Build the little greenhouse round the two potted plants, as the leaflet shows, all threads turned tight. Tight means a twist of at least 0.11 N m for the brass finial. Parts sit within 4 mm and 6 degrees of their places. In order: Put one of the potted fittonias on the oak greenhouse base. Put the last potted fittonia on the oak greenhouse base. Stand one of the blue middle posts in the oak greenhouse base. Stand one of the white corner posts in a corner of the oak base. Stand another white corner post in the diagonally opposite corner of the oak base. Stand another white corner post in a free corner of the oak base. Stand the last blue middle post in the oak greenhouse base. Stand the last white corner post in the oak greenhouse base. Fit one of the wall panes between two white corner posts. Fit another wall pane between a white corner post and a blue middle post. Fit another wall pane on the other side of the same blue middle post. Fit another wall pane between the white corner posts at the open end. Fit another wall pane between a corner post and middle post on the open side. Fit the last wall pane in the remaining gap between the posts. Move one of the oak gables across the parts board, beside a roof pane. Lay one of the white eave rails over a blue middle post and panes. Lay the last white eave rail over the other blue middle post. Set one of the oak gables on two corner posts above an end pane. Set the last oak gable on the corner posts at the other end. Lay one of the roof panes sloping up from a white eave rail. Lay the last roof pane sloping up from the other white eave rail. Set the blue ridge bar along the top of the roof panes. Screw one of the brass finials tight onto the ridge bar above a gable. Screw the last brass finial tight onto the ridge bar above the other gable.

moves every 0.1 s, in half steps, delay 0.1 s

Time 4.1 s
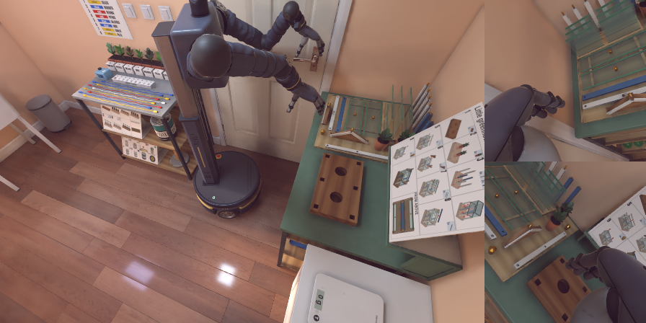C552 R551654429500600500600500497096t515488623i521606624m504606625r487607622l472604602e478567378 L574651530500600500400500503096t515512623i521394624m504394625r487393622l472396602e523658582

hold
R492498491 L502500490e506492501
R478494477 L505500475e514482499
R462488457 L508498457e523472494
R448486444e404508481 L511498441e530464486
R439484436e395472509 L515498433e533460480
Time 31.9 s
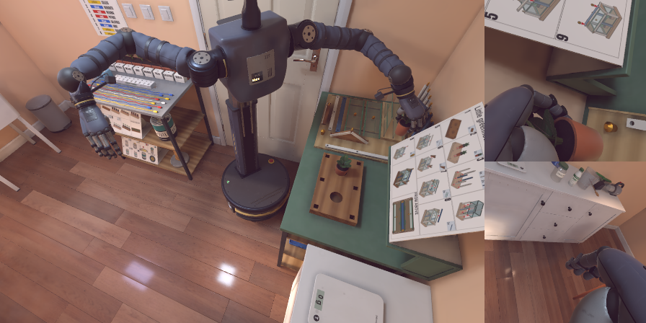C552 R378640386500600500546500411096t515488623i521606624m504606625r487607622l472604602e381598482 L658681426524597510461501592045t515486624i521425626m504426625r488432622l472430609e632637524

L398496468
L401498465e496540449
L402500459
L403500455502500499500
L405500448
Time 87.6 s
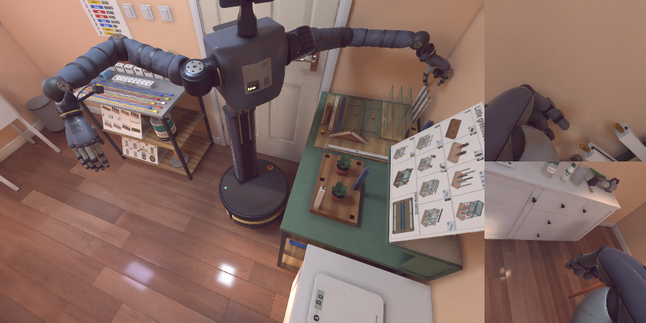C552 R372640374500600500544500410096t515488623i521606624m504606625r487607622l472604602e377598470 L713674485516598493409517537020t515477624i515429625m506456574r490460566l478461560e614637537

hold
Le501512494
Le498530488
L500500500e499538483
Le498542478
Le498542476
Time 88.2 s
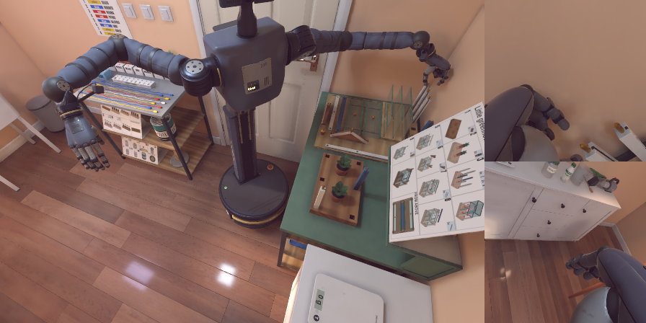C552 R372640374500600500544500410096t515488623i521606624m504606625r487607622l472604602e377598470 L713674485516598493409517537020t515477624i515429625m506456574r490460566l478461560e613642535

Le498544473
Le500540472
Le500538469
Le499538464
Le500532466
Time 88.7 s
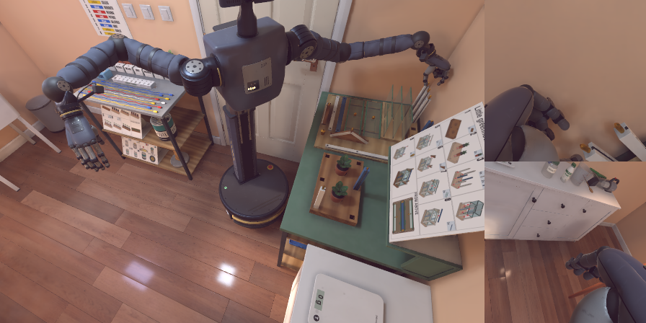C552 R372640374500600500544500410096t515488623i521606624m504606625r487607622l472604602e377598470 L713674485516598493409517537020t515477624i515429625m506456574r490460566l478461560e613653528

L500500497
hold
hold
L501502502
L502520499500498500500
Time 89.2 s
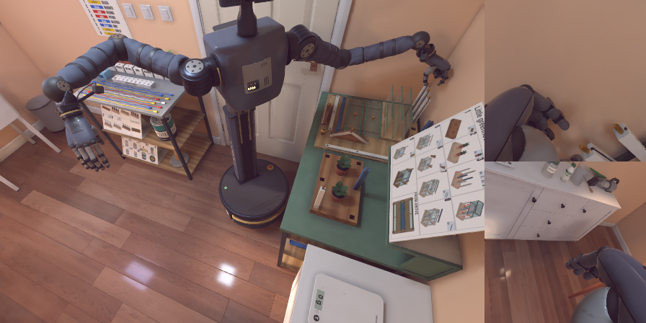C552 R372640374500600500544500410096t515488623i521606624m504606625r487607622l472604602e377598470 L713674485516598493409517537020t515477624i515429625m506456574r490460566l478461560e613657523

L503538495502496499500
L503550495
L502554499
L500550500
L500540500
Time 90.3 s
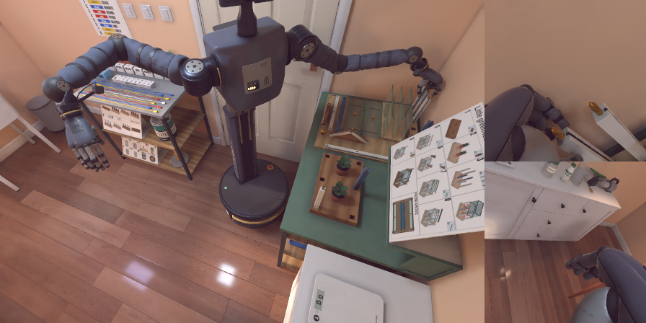C552 R372640374500600500544500410096t515488623i521606624m504606625r487607622l472604602e377598470 L714689484517598494408518535019t515476624i515429625m506456574r490460566l478461560e610663522

Lt500496500i500504500
Lt500496500i500504500
Lt500496500i500504500
Lt500496500i500504500
Lt500496500i500504500
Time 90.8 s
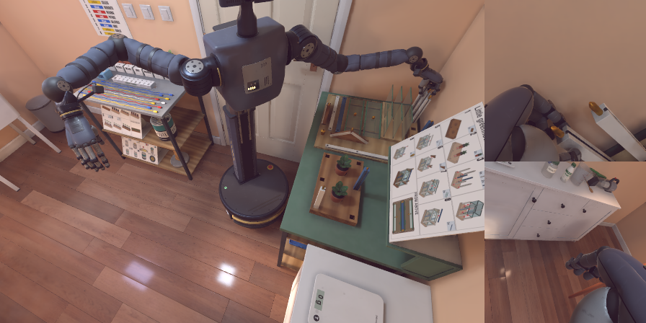C552 R372640374500600500544500410096t515488623i521606624m504606625r487607622l472604602e377598470 L714689484517598494408518535009t515469624i515435625m506456574r490460566l478461560e610663521

Lt500496500i500504500
Lt500496499i500504499l500500499
Lt500492497i501508497m500500497r500500498l501499498
Lt501489496i502511496r500500497l501500497
L500498500t501494498i501505498m500500497l501499497
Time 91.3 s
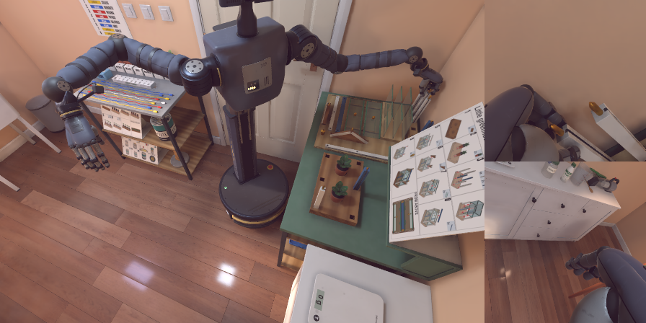C552 R372640374500600500544500410096t515488623i521606624m504606625r487607622l472604602e377598470 L714689484517598494408518535005t515467625i515438625m506456574r490460566l478461560e610663521

L500486500t501494499i501505499m500500497r500500497
L500474500m500500497r500500497l501500498
L500468500m500500497l500500498
L500470500i500506498m500500497r500500497l500500498
L500482500
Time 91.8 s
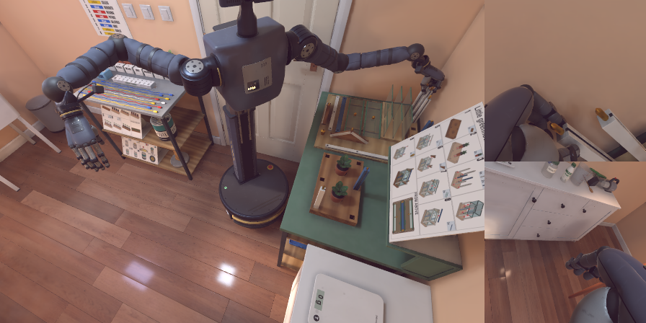C552 R372640374500600500544500410096t515488623i521606624m504606625r487607622l472604602e377598470 L714685484517598494408518535002t516465624i516440625m506456569r490460561l479461555e611662522

Lt500493498m500500497r500499497l500499498
hold
hold
L500480500498504501500m500500498r500499499l500499499
L497454500498508501500
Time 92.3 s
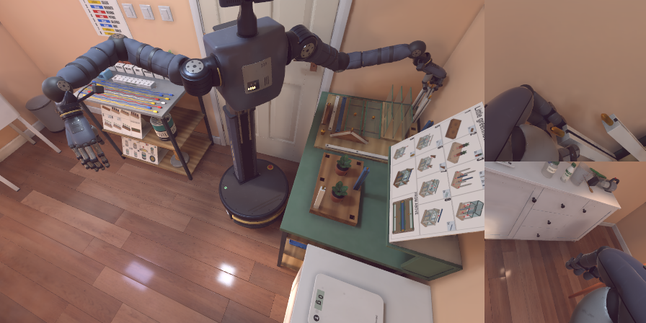C552 R372640374500600500544500410096t515488623i521606624m504606625r487607622l472604602e377598470 L714683484517598494408518535003t515465624i516439625m506456565r490459558l479459553e611661522

L496426501497512500500t501492497i501508498r500499499l500499499
L493408501496518498500t501493498i501507499r499499499
L490396500494524499500
L482394500496526501500i501508498
L470396499494526499500t501492498
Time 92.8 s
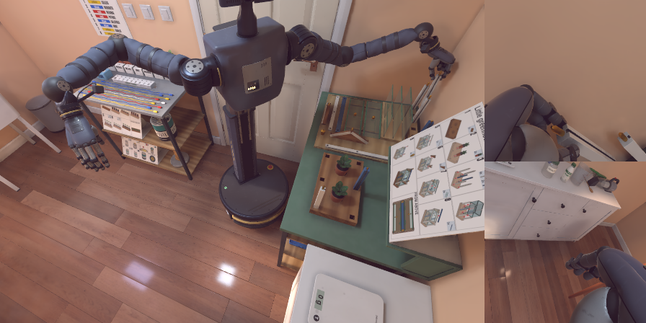C552 R372640374500600500544500410096t515488623i521606624m504606625r487607622l472604602e377598470 L712663484516598489414519547003t515465624i515439626m507456563r490458557l478458552e616653524

L456406497493528501500
L434428495494530502500t501490497i502510497m500499500
L412454495494532502500t501489496i502512496r500499499
L401490493493534504500t501487495i502514495
L398516493493534504500t501485495i502515495l500500499
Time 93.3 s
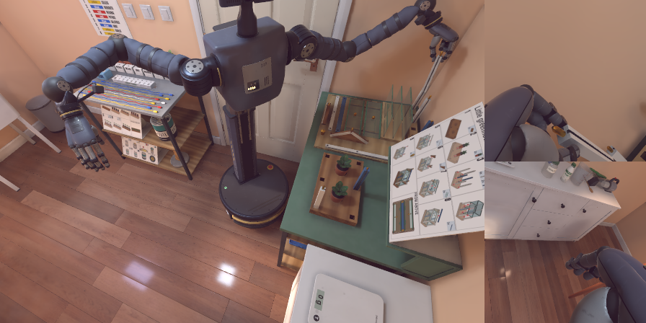C552 R372640374500600500544500410096t515488623i521606624m504606625r487607622l472604602e377598470 L697641483511597480429522567003t515465624i516439626m507455563r490458556l478458552e617650524

L397530492493534504500t502483494i503517494e460556508
L399532488494534505500
L400534479492536506500e458544512
L402534469492536506500e453534521
L407536460492536506500e453522531
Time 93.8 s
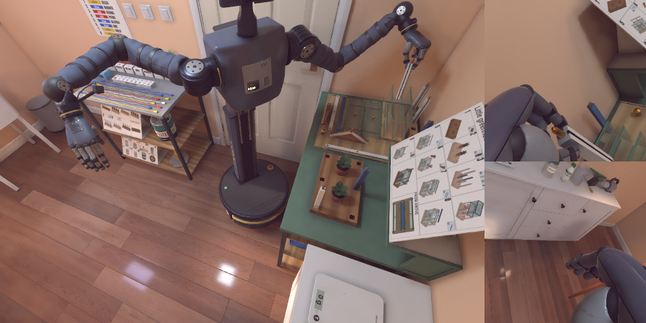C552 R372640374500600500544500410096t515488623i521606624m504606625r487607622l472604602e377598470 L670647480502596471453526584004t515466624i516439626m507455563r490457556l478458551e606664526

L414536449494536508500e463520521
L422538437494536508500
L432538424495536507500
L443536412495534507500
L454534406494532508500
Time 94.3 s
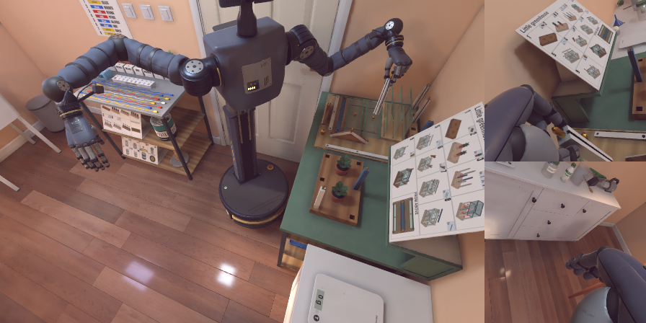C552 R372640374500600500544500410096t515488623i521606624m504606625r487607622l472604602e377598470 L649656467489594468479529593004t515466624i516439626m507455563r490457556l478458551e598670529

L464532403494532508500
L471532399495532507500
L476532395497530505500
L477532394497526505500
L479534396497524505500
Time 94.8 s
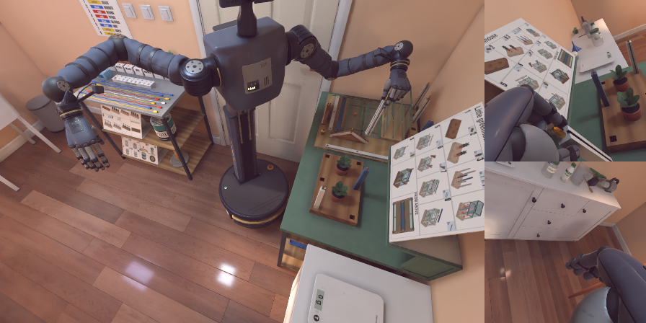C552 R372640374500600500544500410096t515488623i521606624m504606625r487607622l472604602e377598470 L637665439473592472509532594004t515466624i516439626m507455563r490457556l478458551e605670519

L478538399497524505500
L482548409497520505500
L484556425498516504500
L490556454498510504500
L495548481498504501500
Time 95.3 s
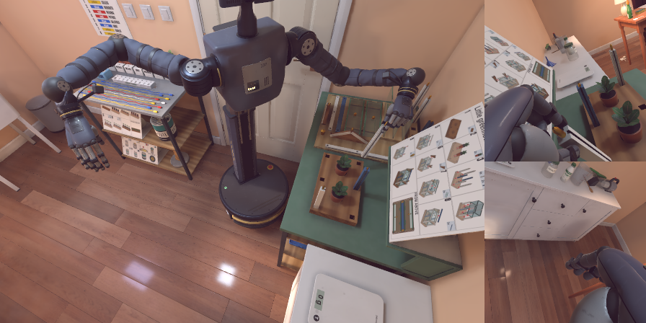C552 R372640373500600500544500410096t515488623i521606624m504606625r487607622l472604602e377598470 L631676415463590477527534590004t515466624i516439626m507455563r490457556l478458551e612670504

L499528498
Lt502488497i501512496m500500499
L500500500t502493498i500508497
Lt502492498
Lm500500501l501500501
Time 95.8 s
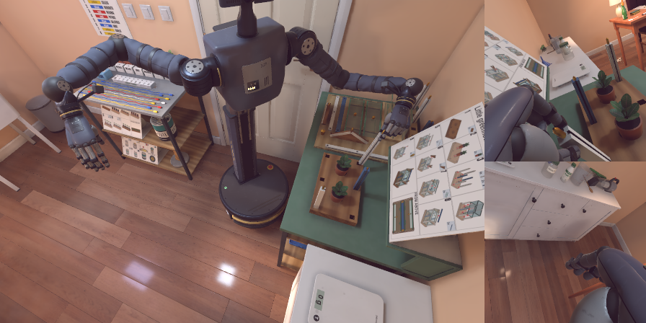C552 R372640374500600500544500410096t515488623i521606624m504606625r487607622l472604602e377598470 L630682413462590477528535589005t516467625i515439626m507455562r490457556l478458551e611672502

Li501508498r500500501
L500500500501502502500
L502500499503508503500
L502500496504512505500
L503500495505512506500
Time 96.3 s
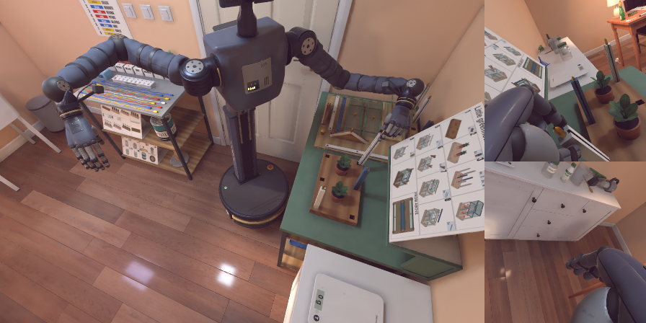C552 R372640374500600500544500410096t515488623i521606624m504606625r487607622l472604602e377598470 L630683413461590479530534589005t516466624i515438626m507455563r490457557l478458552e611672500

L502504496505510506500
L502514499
L501516502
L507508505t499492498
L512502505
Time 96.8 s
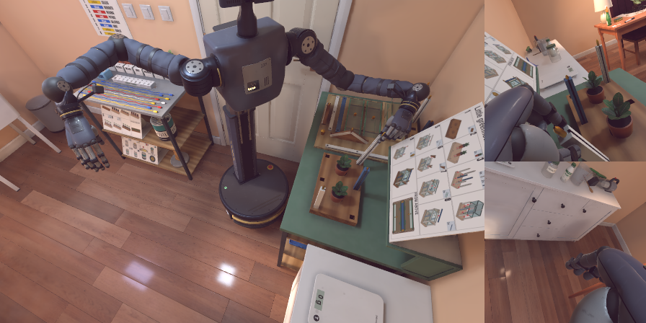C552 R372640374500600500544500410096t515488623i521606624m504606625r487607622l472604602e377598470 L631685412456588485535533588005t516466624i515438626m507455563r490457557l478458552e613670497

L514500504
L506498501502500496500
L493496498504500492500
L481496492506500485500
L471494490509500480500
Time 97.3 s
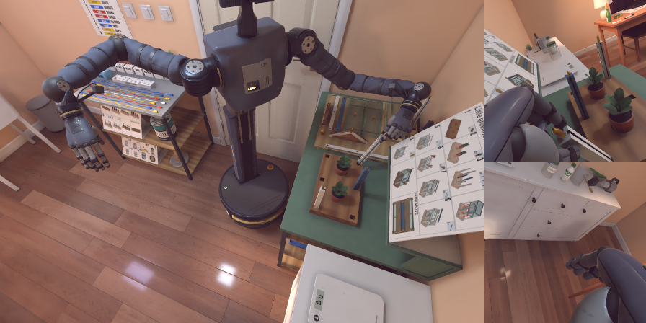C552 R372640374500600500544500410096t515488623i521606624m504606625r487607622l472604602e377598470 L632685413459590485536531588005t515466625i515438626m507455563r490457557l478458552e614669497

L466494487509500477500
L463498484511500475500
L469500484508500478500
L477500491506500485500
L486500496504500492500
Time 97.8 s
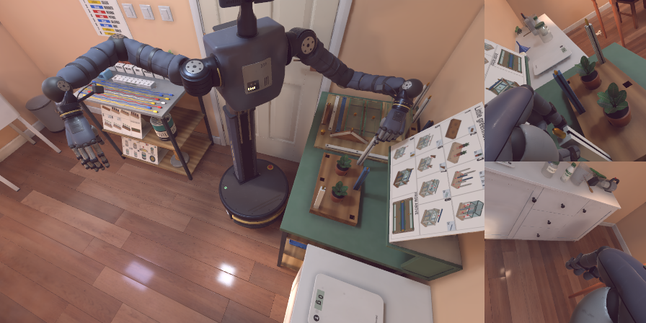C552 R372640374500600500544500410096t515488623i521606624m504606625r487607622l472604602e377598470 L625684410478597494541515590005t515466625i515438626m507455563r490457557l478458552e615668499

L495500497502500496500
L499500498
hold
hold
L493502498502500496500
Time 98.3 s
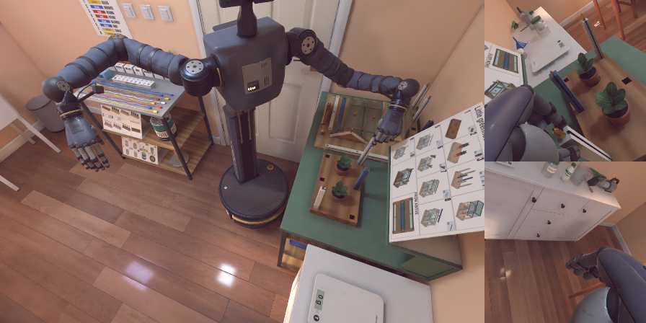C552 R372640374500600500544500410096t515488623i521606624m504606625r487607622l472604602e377598470 L623685409482598495541512590005t515466625i515438626m507455563r490457557l478458552e615668499

L486506496504500492500
L484510493504500492500
L486514493502500493500
L491516495502500496500
L496518498
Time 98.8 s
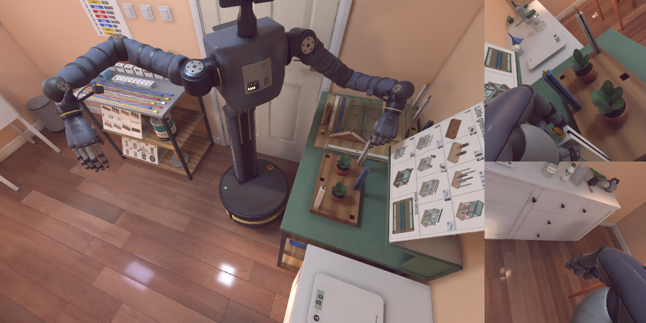C552 R372640374500600500544500410096t515488623i521606624m504606625r487607622l472604602e377598470 L620687408488599498542507591005t515466625i515438626m507455563r490457557l478458552e614668499

L498512501
hold
Lt501491497i502510497
Lt501489497i502512496
L502502499t501494498i501507498
Lt500498500i500502500
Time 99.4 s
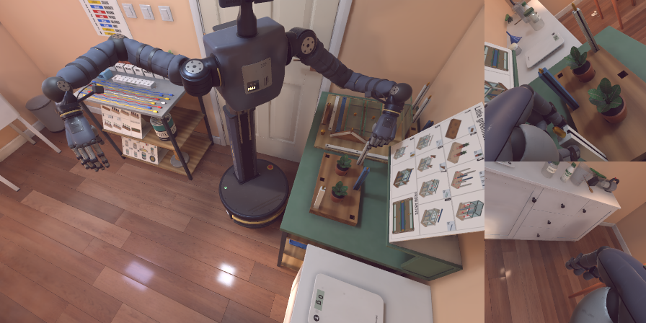C552 R372640374500600500544500410096t515488623i521606624m504606625r487607622l472604602e377598470 L619689408489599498542507591005t515466624i516438625m507455563r490457557l478458552e614669499

Lt500501500i500499500
Lt500502500i500498500
Lt500503500i500497500
Lt500504500i500496500
Lt500508500i500493500m500501505r500500503l500500502
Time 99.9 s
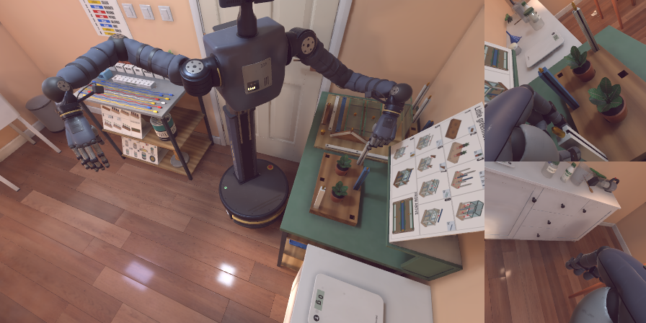C552 R372640374500600500544500410096t515488623i521606624m504606625r487607622l472604602e377598470 L620689408488599498542507591009t515469625i515436626m507455563r490457557l478458552e614669499

Li500495500m500500504r500502506l501502505
Lm500502508r500501504l500501503
Lm500500506l501503504
Lm500501505r500502503l501502503
Lr500502504
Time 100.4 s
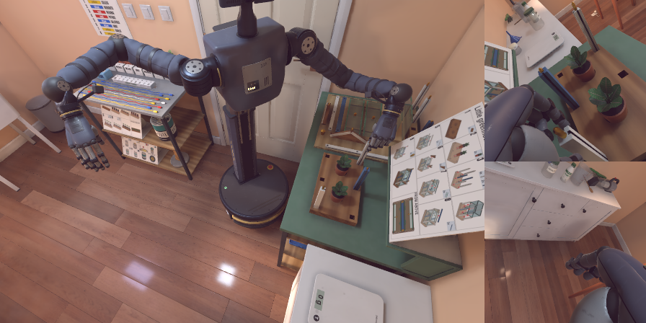C552 R372640374500600500544500410096t515488623i521606624m504606625r487607622l472604602e377598470 L620689408488599498542507591018t515476625i515430626m507457571r490458561l478460556e614669499

L500496500m500500502l500500502
L500480500r500500502
L500460500
L501442502500498500500
L505432503501492502500
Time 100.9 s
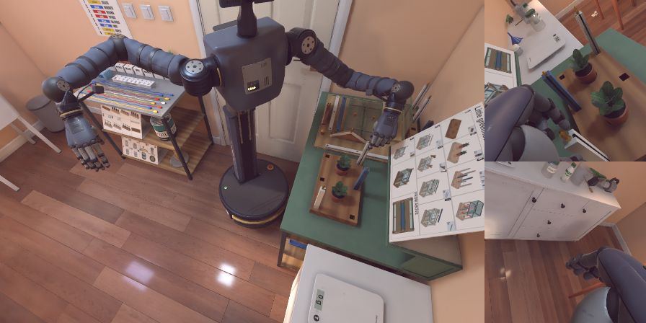C552 R372640374500600500544500410096t515488623i521606624m504606625r487607622l472604602e377598470 L620685408489599498542507591019t515477625i515429626m507456574r490460566l479461559e615668498

L520442515501480502500
L534460526503470503500
L544476534502464506500
L545484533502464506500
L544490531501464504500
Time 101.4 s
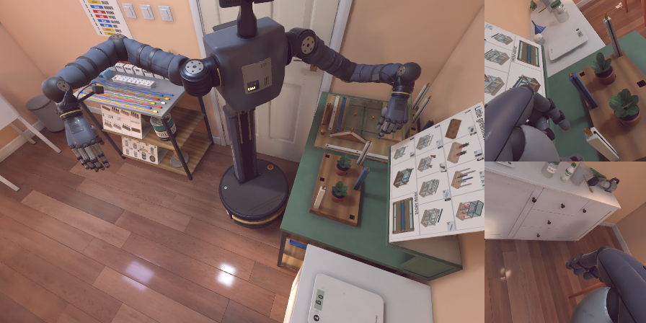C552 R372640374500600500544500410096t515488623i521606624m504606625r487607622l472604602e377598470 L626672412487599497522506597019t515477625i515429626m507456574r490460566l479461559e618663503

L541494531501464504500
L538496531501464504500
L537496529501464504500
L536498528501464504500
L536498528501464504500
